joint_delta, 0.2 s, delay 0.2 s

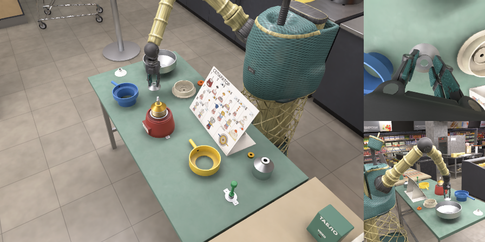R joints 141 33 13 111 -53 -44 -17, 686 -332 91, 1 0 -100, -77 64 0, 36. Torso joints 541. Base. Camera 1262 998 1192, -36 -61 -71, -86 50 0

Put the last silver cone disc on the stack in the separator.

R525464562470560429506491 B500500500
